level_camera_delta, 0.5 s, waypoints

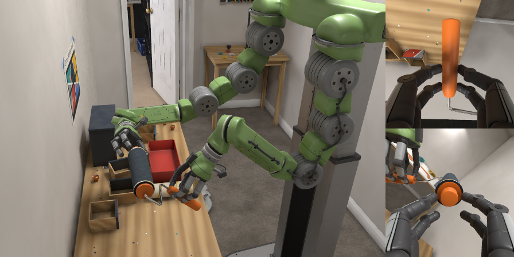R -180 618 966, 25 -1 -97, -62 -77 -16, 39, tips 19 -28 147, 18 28 146, -18 26 146, -18 -27 146. L -34 699 884, -60 79 -14, 23 0 -97, 21, tips 19 18 145, 18 -18 146, -18 -19 146, -18 18 146. Base. Camera 938, 1 48 88, 100 -1 0

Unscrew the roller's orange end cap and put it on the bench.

R518506505533499373499t500500500i500500500m500501501 L500499500500500501485t500477489i500535482m501537477r501465480 B500500500
